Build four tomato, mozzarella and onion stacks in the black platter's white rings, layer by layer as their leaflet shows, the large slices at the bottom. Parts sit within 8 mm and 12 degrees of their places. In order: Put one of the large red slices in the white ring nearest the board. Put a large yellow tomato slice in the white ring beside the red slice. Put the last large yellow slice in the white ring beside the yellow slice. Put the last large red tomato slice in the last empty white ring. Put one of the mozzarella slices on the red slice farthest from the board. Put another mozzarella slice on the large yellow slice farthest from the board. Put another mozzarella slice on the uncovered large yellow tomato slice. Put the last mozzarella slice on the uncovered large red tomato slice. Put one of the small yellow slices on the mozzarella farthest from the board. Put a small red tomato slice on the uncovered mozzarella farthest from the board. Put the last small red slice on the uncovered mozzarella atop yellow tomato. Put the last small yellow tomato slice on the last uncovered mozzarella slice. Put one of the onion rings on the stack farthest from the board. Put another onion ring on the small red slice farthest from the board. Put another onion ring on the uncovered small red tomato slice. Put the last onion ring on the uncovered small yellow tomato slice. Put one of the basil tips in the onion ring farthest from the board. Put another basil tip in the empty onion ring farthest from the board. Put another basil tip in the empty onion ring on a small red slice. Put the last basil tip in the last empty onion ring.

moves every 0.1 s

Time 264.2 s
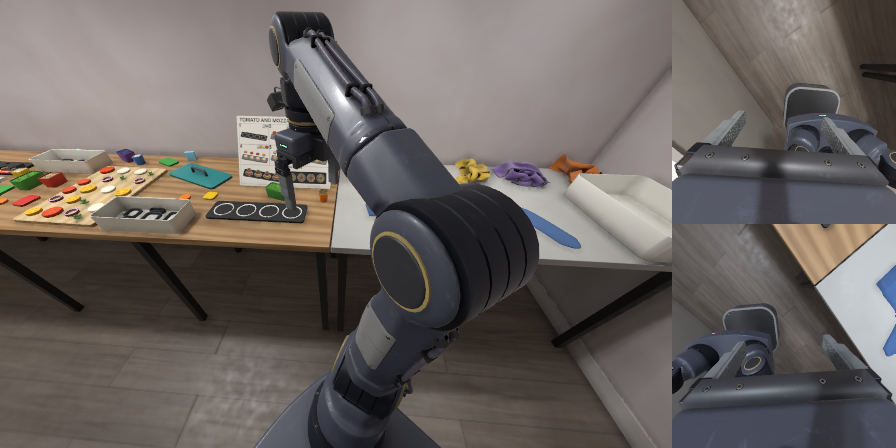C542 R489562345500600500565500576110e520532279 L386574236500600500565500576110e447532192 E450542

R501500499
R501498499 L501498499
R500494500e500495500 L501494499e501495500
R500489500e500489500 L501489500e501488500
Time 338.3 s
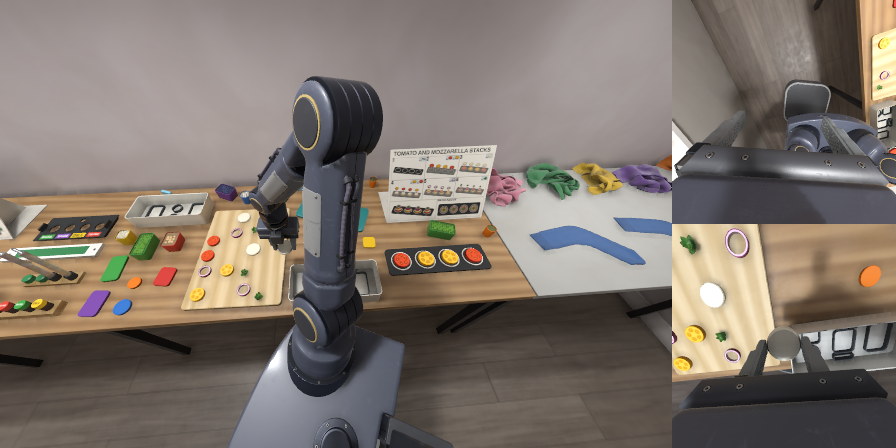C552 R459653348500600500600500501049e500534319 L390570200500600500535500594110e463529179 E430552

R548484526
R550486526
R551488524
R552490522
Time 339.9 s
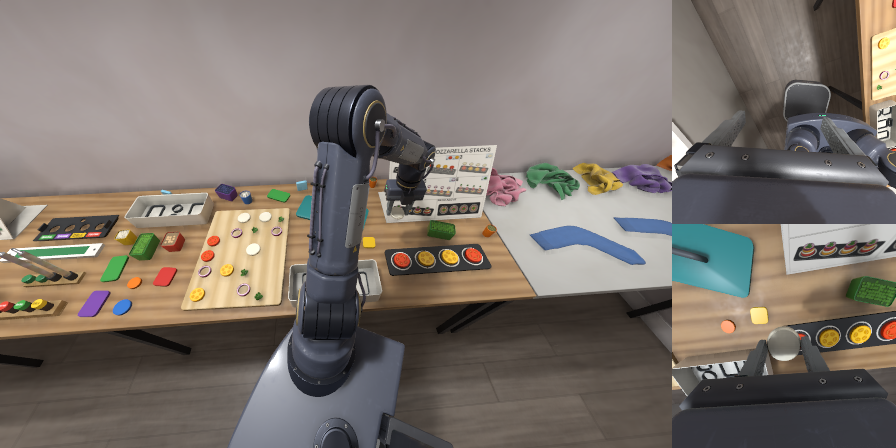C552 R555643374500600500600500501049e504540330 L390570200500600500535500594110e463529179 E430552

R556503497
R558503495
R557504493
R556505492
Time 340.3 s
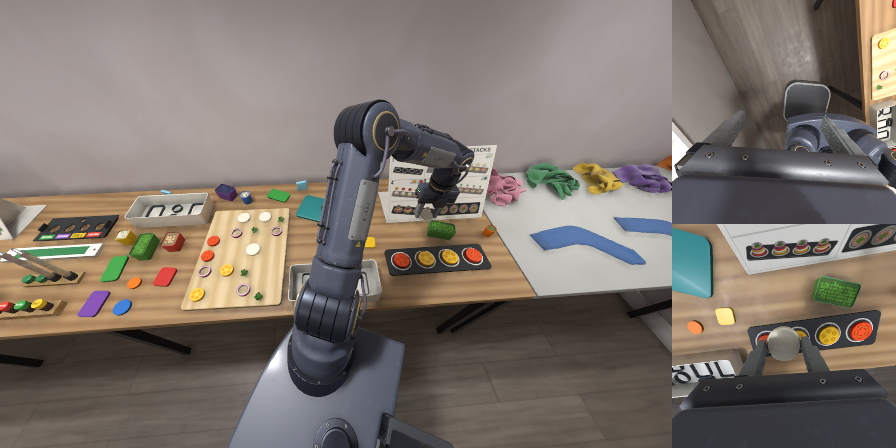C552 R576644372499600500600501501049e513551341 L390570200500600500535500594110e463529179 E430552

R557507490
R555508488
R554509486
R553511485
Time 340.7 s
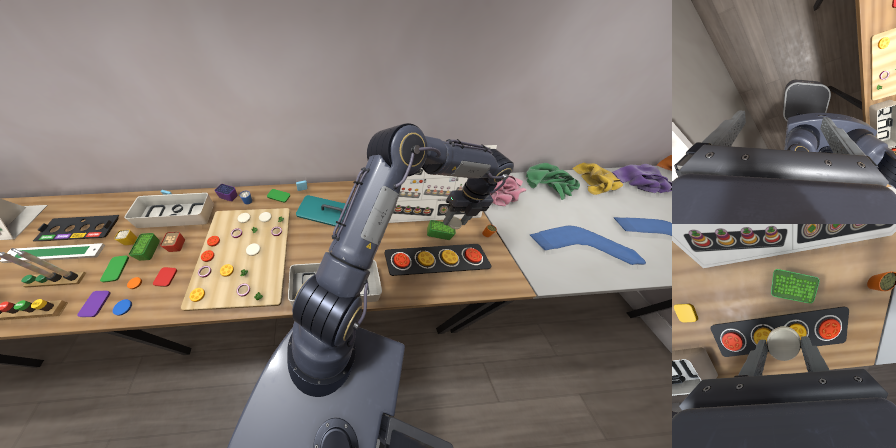C552 R603648366499600499600501501049e530564346 L390570200500600500535500594110e462529179 E430552

R552514484
R551519483
R548525483
R541531485
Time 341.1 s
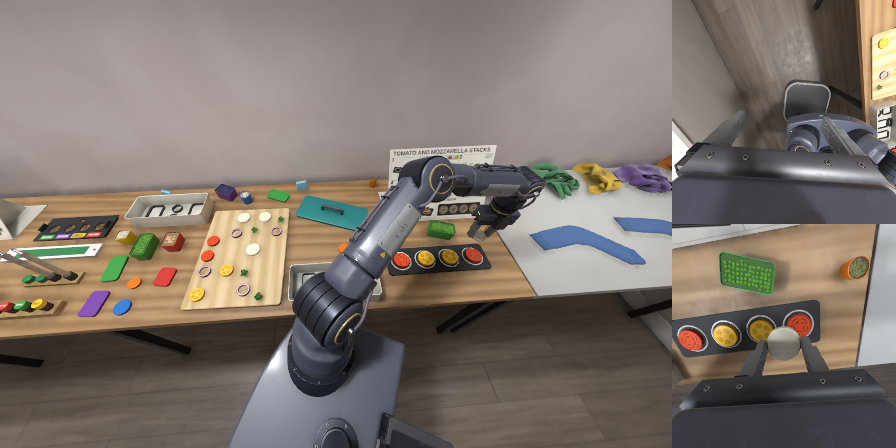C552 R624658359499600499600501501049e548579343 L390570200500600500535500594110e462529179 E430552

R529535488
R516536493
R507530497
R501521499
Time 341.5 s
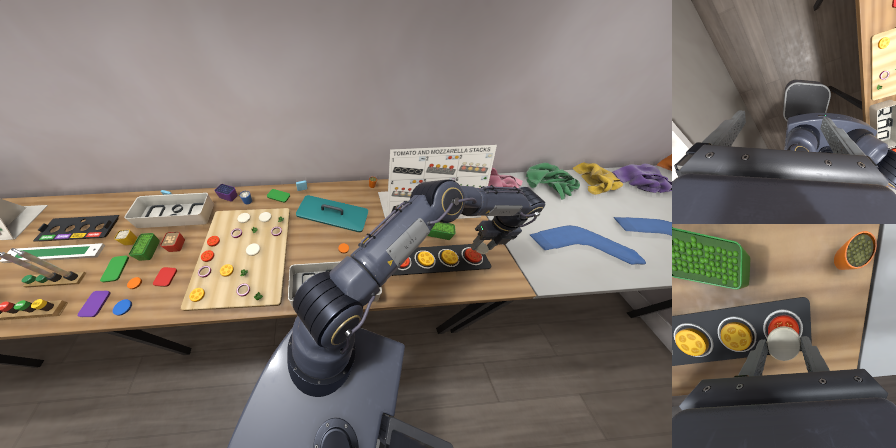C552 R631672356499600500600501501049e557592339 L390570200500600500535500594110e462529179 E430552

R499509500
R499502500
hold
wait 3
R498498499
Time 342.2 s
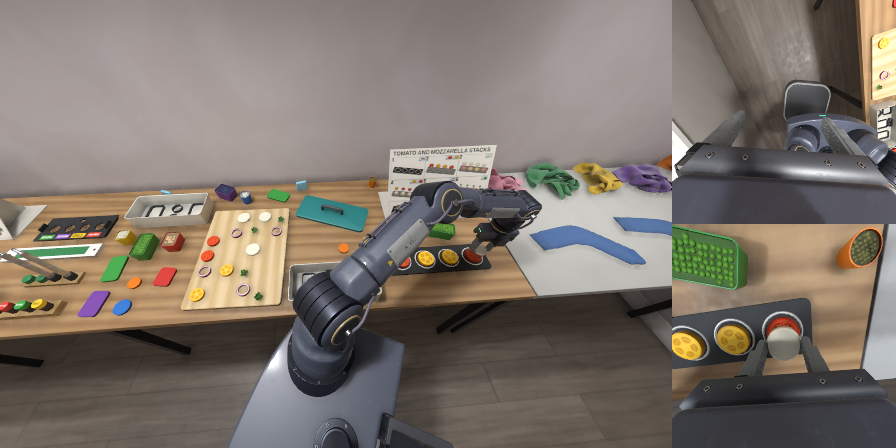C552 R631674357500600500600500501049e558593340 L390570200500600500535500594110e462529179 E430552

hold
hold
hold
R499505499
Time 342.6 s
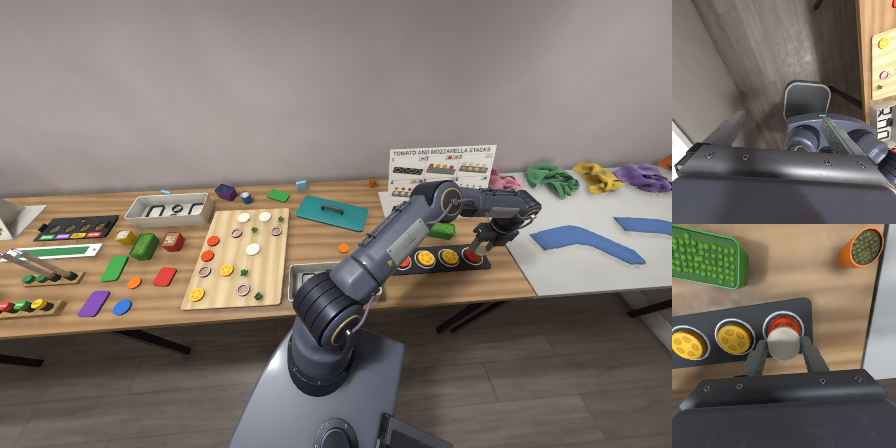C552 R631674356500600500600500501049e557593340 L390570200500600500535500594110e462529179 E430552

R499512499
R499517500
R499518500
R499512499
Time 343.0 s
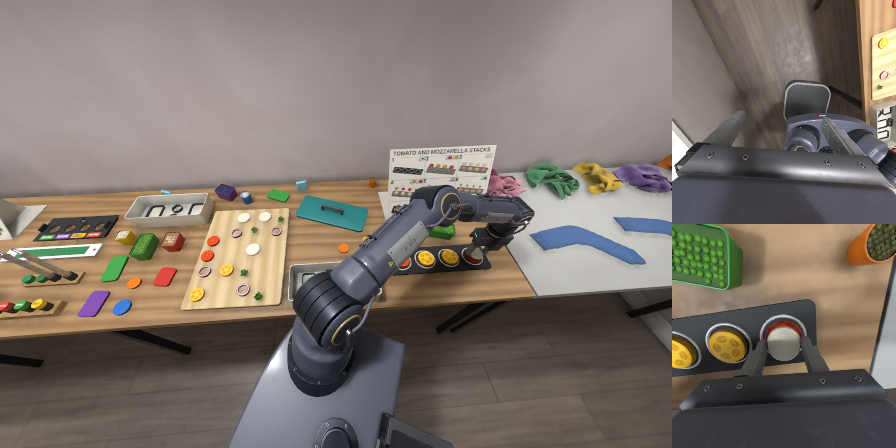C552 R630680356500600500600500501049e558597340 L390570200500600500535500594110e462529179 E430552

R499507499501500500517
hold
hold
hold
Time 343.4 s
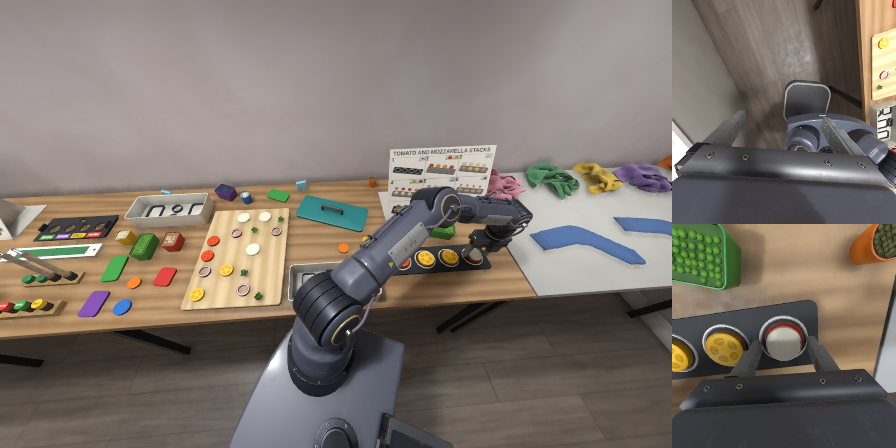C552 R630683356500600500600500501066e559597340 L390570200500600500535500594110e462529179 E430552

hold
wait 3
R498490499
R494480499
R482473500
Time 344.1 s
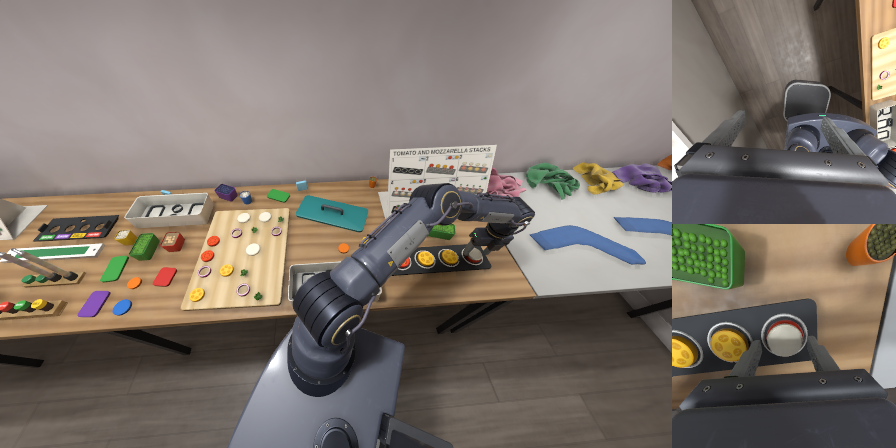C552 R629679356500600501600500501066e557594340 L390570200500600500535500594110e462529179 E430552

R469474499
R456477499e463459516
R447482498
R444487498499500500500
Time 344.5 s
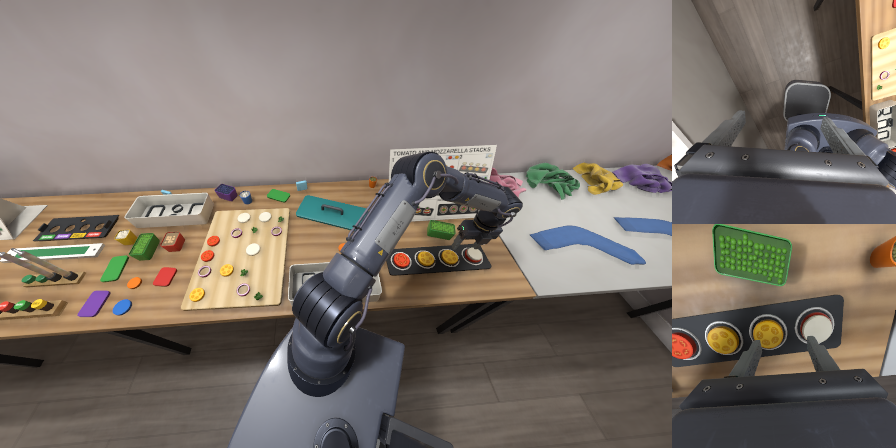C552 R612669356500600501600500501066e543576346 L390570200500600500535500594110e463529179 E430552

R443489498
R443491499
R444493499
R442494499
